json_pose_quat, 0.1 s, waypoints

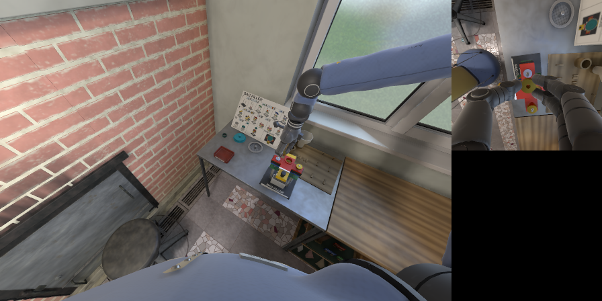R 641 -271 1063, 1 -1 -100, 75 -66 2, 18, tips 0 -21 176, 15 19 177, -15 21 178. Base. Head 2 50. Camera 134 -4 1670, 64 3 -77, 4 -100 0
{"arm": {"position": [0.641, -0.271, 1.063], "rotation": [0.008, 0.911, 0.412, 0.004], "gripper": 0.018, "thumb": [0.000, -0.021, 0.176], "index": [0.015, 0.019, 0.177], "middle": [-0.015, 0.021, 0.178]}, "base": [0.000, 0.000, 0.000], "head": [0.036, 0.873]}

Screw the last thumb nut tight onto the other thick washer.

{"arm": {"position": [0.648, -0.262, 1.040], "rotation": [0.007, 0.914, 0.405, 0.004], "gripper": 0.004, "thumb": [0.000, -0.009, 0.172], "index": [0.015, 0.011, 0.175], "middle": [-0.015, 0.012, 0.175]}, "base": [0.000, 0.000, 0.001], "head": [0.040, 0.873]}
